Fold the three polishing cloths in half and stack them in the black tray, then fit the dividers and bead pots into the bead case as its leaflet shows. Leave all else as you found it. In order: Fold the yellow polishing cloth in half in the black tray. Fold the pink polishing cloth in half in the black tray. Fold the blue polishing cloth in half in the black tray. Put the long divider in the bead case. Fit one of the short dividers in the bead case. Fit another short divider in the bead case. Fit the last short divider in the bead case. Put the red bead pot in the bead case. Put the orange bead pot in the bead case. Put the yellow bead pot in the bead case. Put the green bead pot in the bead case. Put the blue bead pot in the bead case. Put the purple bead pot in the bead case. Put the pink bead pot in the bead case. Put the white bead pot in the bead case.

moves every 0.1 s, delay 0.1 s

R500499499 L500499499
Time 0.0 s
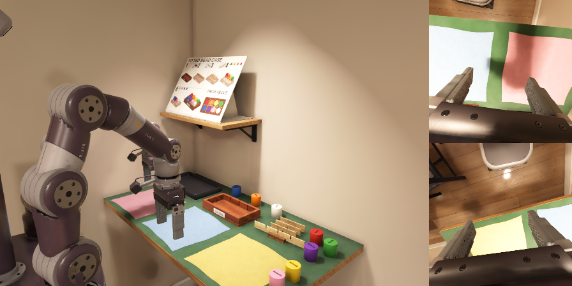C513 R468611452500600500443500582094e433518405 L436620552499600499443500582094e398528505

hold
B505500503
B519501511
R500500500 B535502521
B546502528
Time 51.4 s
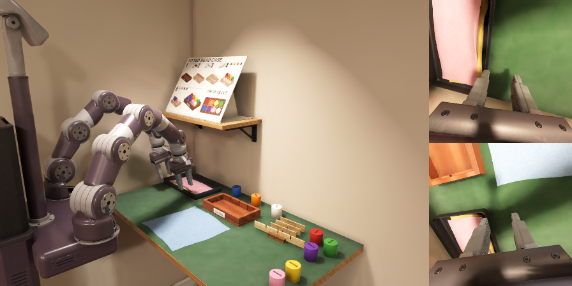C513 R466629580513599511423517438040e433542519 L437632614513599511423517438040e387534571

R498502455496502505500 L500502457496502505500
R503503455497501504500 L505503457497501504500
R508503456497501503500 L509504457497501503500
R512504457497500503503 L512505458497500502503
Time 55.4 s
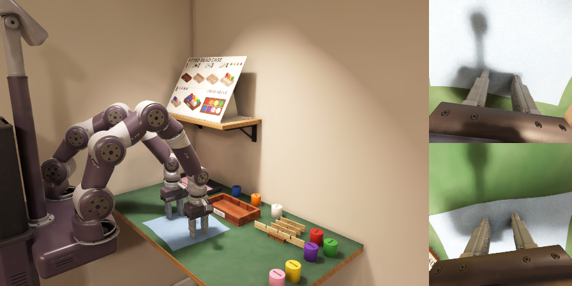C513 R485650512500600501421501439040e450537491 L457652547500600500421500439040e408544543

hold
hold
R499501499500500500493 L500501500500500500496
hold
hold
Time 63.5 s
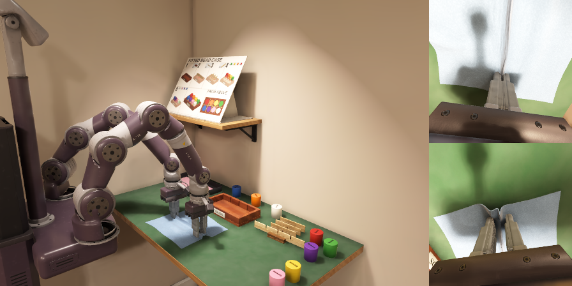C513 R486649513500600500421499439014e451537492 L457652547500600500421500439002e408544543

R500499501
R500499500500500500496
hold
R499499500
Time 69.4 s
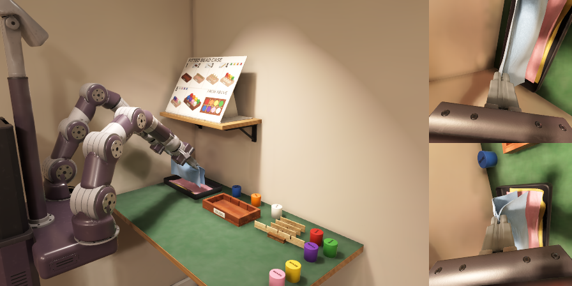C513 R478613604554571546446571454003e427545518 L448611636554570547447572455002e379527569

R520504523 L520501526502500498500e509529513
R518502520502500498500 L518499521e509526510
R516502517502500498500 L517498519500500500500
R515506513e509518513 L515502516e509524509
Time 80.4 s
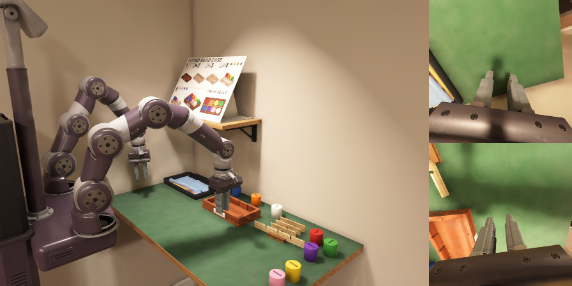C513 R506625513500600500429500429021e453533487 L412629601503600499402503483027e377520567

L497500500 B501498500
L496500500 B502497500
L495499500 B503496500
L493499501 B504495500
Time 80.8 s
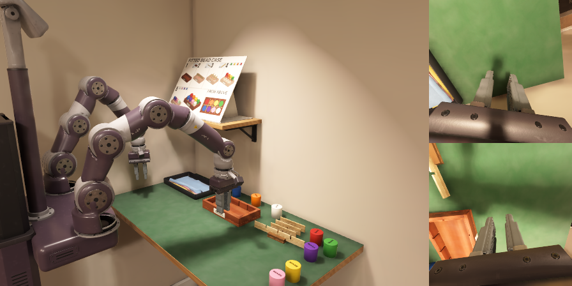C513 R507625513500600500429500429021e454533487 L412629601503600499402503483027e377520567

L492499502 B504494500
L491499502 B505494500
L490499501 B505493500
L489499502 B506492500
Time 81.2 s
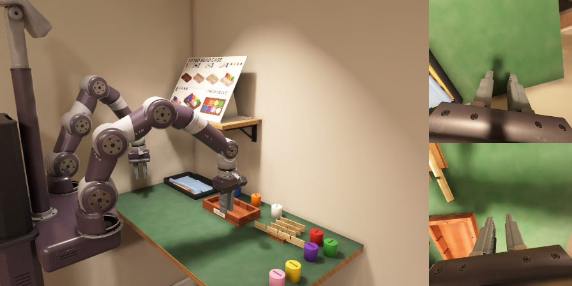C513 R510625512500600501429500429021e457533486 L412629601504600499402503483027e379520567

L489499502 B507491500
L488499502 B508490500
L487500503 B508489500
L486500503 B508489500
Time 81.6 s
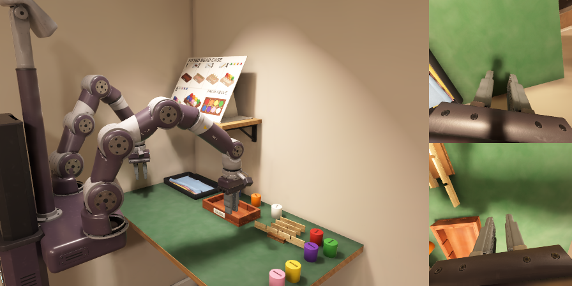C513 R515625511500600500429500429021e461533485 L412629601504600499402503483027e381519566

L485499503 B508488500
L484499503 B509488500
L483499503 B509487500
L484499503 B510487500
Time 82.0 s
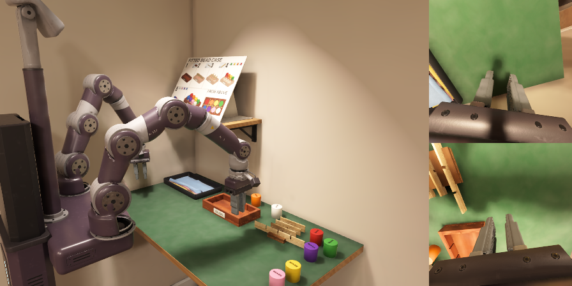C513 R521625510500600501429500429021e467533484 L412629601504600499402504483027e384518565

L483499504 B510486500
L483499504 B511486500
L482500504 B510486500
L482500503 B510486500
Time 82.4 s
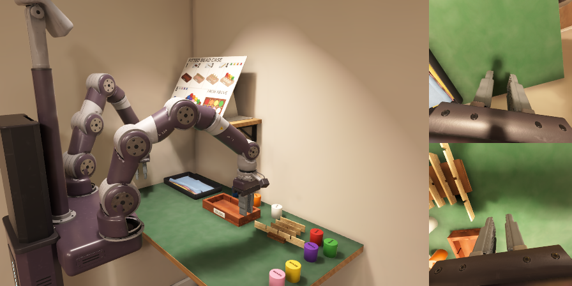C513 R528625508500600500429500429021e474533482 L412629601504600499402504483027e387517564

L482499504 B510486500
L482499504 B511486500
L482499504 B511486499
L482500503 B511486499
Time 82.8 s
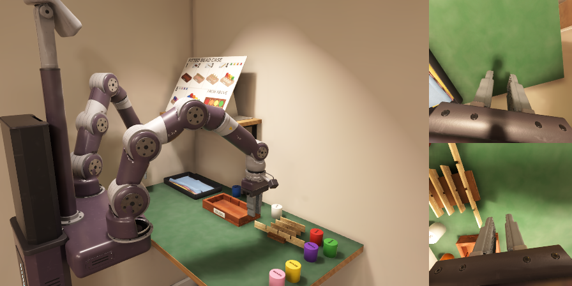C513 R535625506500600501429500429021e481533481 L412629601504600499402504483027e391517562

L482499503 B510486500
L483499503 B510486500
L483499503 B510486500
L484500503 B510487500
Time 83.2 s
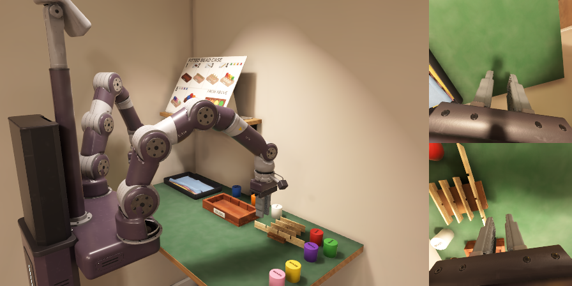C513 R542625505500600500429500429021e488533479 L412629601504600499402504483027e395516561

L484500504 B509488500
L484499504 B509488500
L485499503 B508488500
L487499502 B508489500
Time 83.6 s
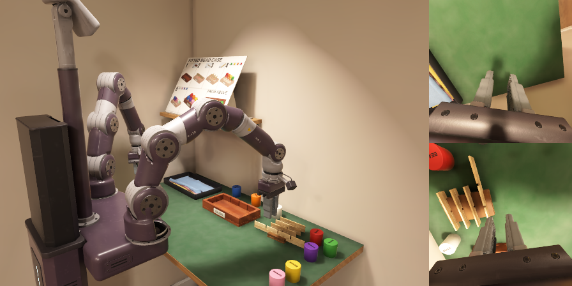C513 R548625503500600500429500429021e495533477 L412629601504600499402504483027e399516560

L488499502 B508490500
L487499503 B507491500
R499499500 L489500503 B506491500
L489499502 B506492500
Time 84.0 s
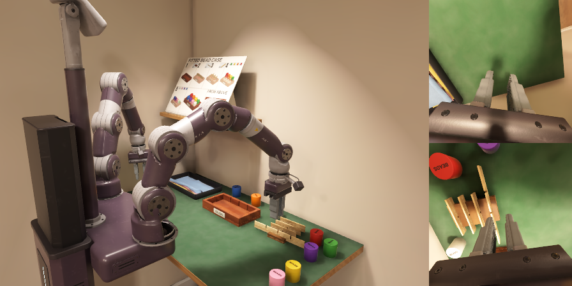C513 R554625502500600500429500429021e500533476 L412629601504600499402504483027e402516560

L491499501 B506493500
L492499501 B505494500
L493500501 B504495500
L494499501 B503495500
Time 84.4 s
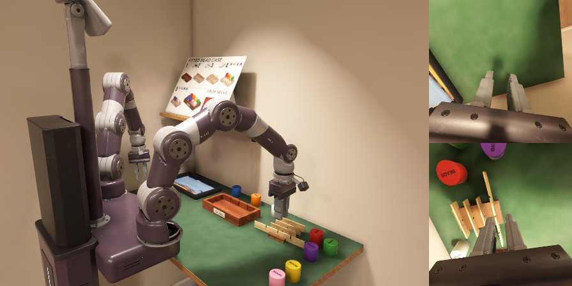C513 R557625501500600500429500429021e504533475 L412629601504600499402504483027e404517559

L495499500
L497499500 B501498500
B501499500
L498500500
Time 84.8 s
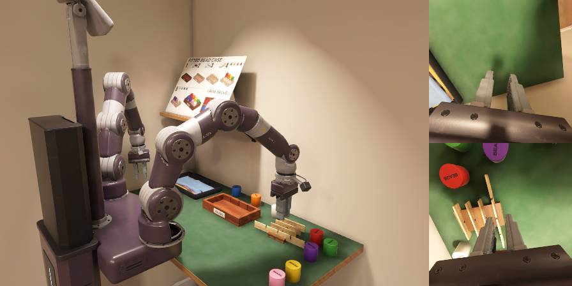C513 R558625501500600500429500429021e505533475 L412629601504600499402504483027e405517559

hold
hold
R502505498 Le499505494
R506511497500500500497
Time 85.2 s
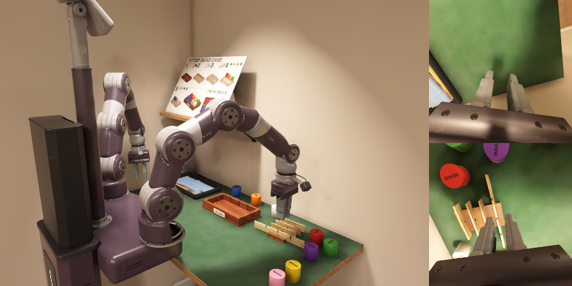C513 R559625501500600500429500429021e506533475 L412629601504600499402504483027e405517559

R509518496e513510503 Le500504497
R511521496
R511524495
R510521496500499499500
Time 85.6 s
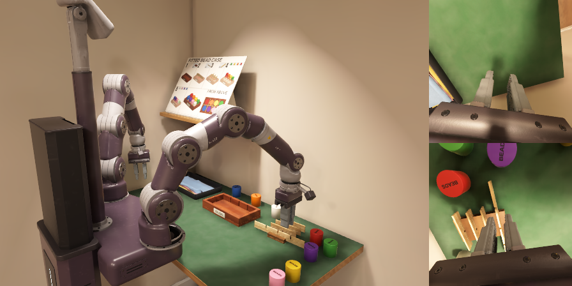C513 R563633500499600500429500429018e510538476 L412629601504600499402504483027e405518557

R506519497
R503516498500500500497
R501514499500500500497
R499513499
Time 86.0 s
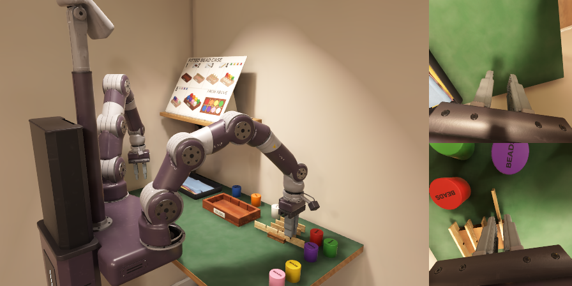C513 R565641499499600500430500429015e515543477 L412629601504600499402504483027e405518557

R499510499
R499506499
R500502500
hold
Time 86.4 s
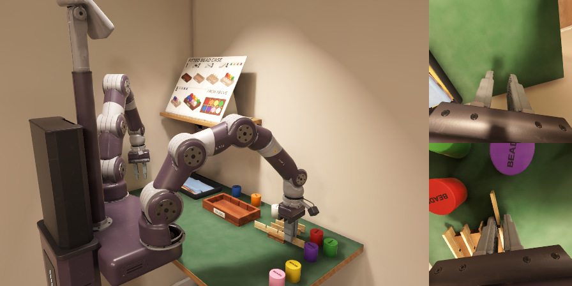C513 R565645499500600500430500428015e516545477 L412629601504600499402504483027e405518557

hold
R499499499
R499499499500500500494
hold
hold
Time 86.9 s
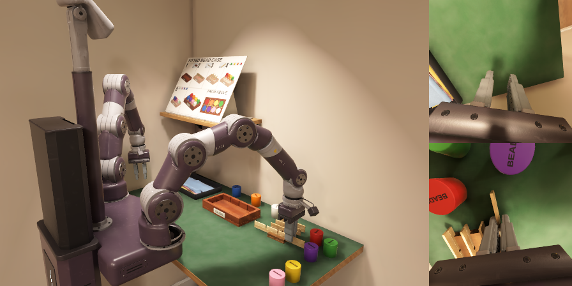C513 R565645499500600500430500428008e516545477 L412629601504600499402504483027e405518557

hold
R500500500500500500492
hold
hold
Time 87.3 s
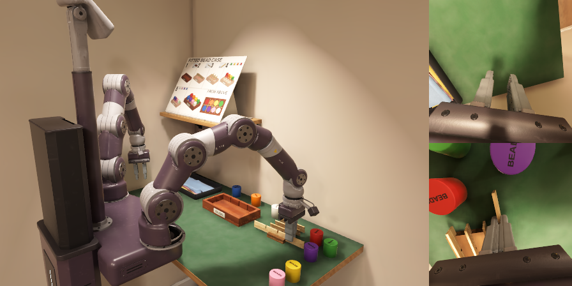C513 R565645499499600500430499428003e517546478 L412629601504600499402504483027e405518557

hold
R500497499
R500495499
R500492499
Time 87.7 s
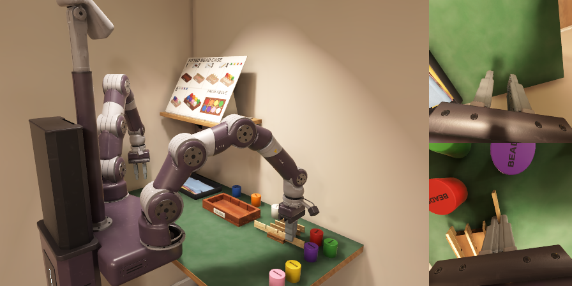C513 R566645499500600500430500428003e516546478 L412629601504600499402504483027e405518558

R499490500
R499488500
R499487500
R499485500
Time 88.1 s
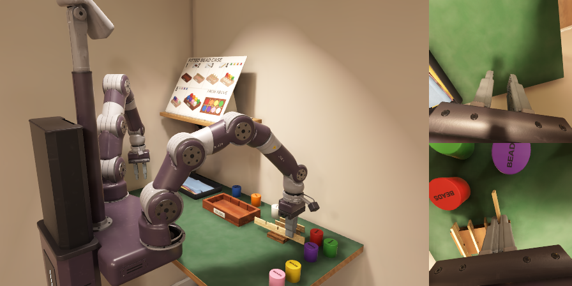C513 R565641499500600500430500428003e515543477 L412629601504600499402504483027e405518557

R498483502
R494482507500501500500
R489483512
R484487519500501500500
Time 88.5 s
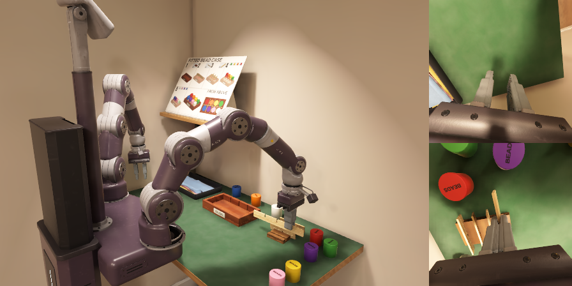C513 R564634501500600500430500429003e512540477 L412629601504600499402504483027e405518557

R479491526
R476494530500502500500
R474497531
R474498531501502500500
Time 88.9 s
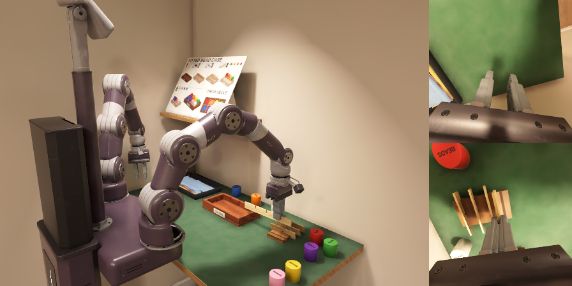C513 R555631512501600499428500431003e507537481 L412629601504600499402504483027e405518557

R473499531
R473500531501502501500
R473500531
R474500531500502501500
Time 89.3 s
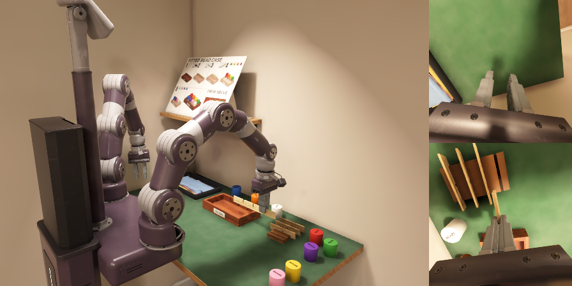C513 R544631525500600500426500432003e501536487 L412629601504600499402504483027e405518557

R474500531500502500500
R473500531
R474500530501502500500
R476501528
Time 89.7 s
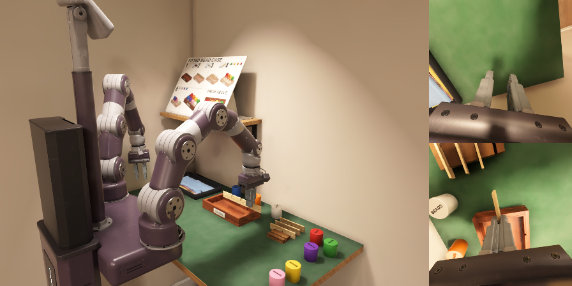C513 R532631539500600499425500434003e496537494 L412629601504600499402504483027e405518557

R480503524
R485506517
R490508511501501500500
R494508505
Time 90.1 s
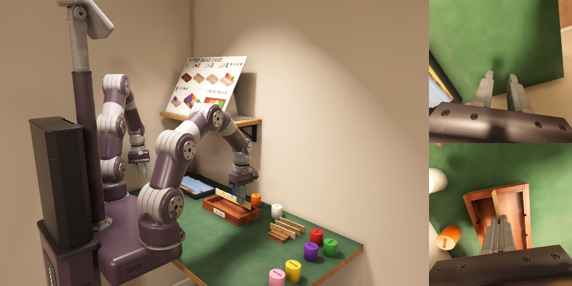C513 R525633548500600500424500435003e493539499 L412630601504600499402504483027e405518557

R497506502
hold
hold
R500499499
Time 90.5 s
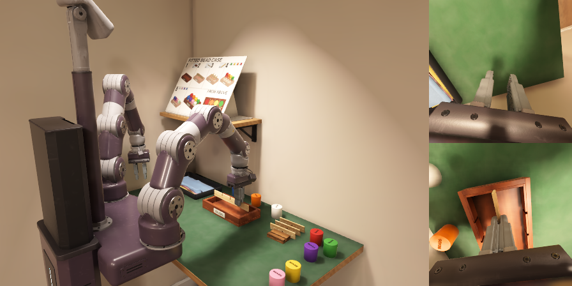C513 R524636549500600500423500436003e493541501 L412630601504600499402504483027e405518557

hold
hold
hold
R500499498
R501499498
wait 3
R499502500e499506499 Le499505494
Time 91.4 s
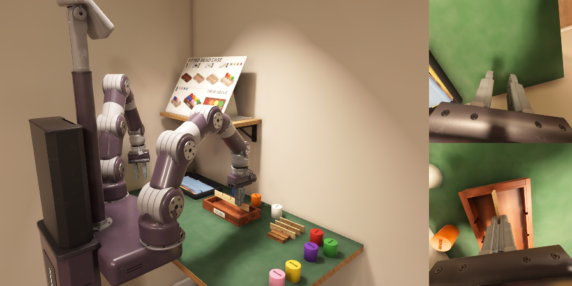C513 R524635549500600500423500436003e493541501 L412630601504600499402504483027e405518557

R499504501500499500500
hold
hold
hold
